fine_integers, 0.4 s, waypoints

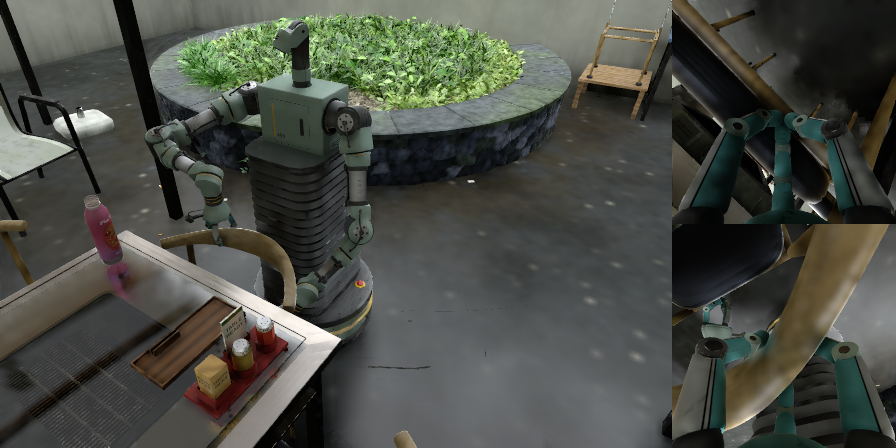R 422 -83 724, -1 1 -100, -84 -55 0, 28, tips 0 -27 145, 15 13 144, -16 13 144. L 505 134 411, 68 -35 -65, -57 30 -76, 0, tips 0 9 145, 10 -4 146, -2 -3 142. Base. Camera 1276 921 1660, -69 -43 -57, -53 85 -1
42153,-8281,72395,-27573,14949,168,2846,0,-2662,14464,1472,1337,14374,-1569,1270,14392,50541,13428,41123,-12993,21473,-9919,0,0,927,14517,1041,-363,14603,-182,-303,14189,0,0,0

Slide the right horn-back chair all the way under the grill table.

42720,-8322,72828,-27568,14997,103,1460,0,-2157,14263,1474,943,14277,-1469,875,14293,50700,13397,41233,-12980,21541,-9939,0,0,688,14416,601,-245,14450,-602,-750,14483,18,1,-1
